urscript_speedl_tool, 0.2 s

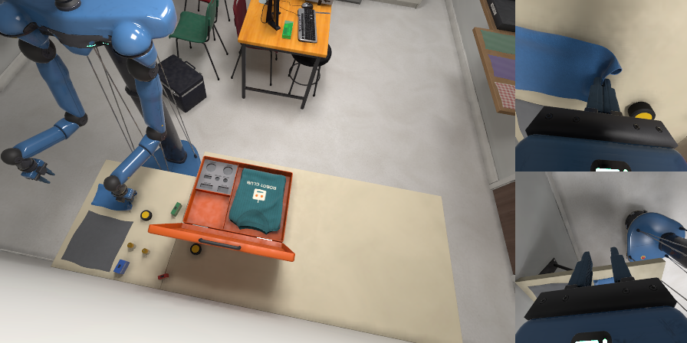R -1016 1237 529, 0 100 0, 17 0 98, 35. L -626 1338 455, -4 100 1, 98 4 -18, 5. Base. Camera 1377, 5 90 43, 100 -5 0

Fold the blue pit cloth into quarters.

speedl(in_tool([0.000, 0.000, 0.000, 0.00, 0.00, 0.00]), a=5) # right
rq_move(159) # right
speedl(in_tool([0.001, -0.043, -0.054, -0.06, 0.01, 0.00]), a=5) # left
rq_move(255) # left
set_base([0.000, 0.000, 0.00])
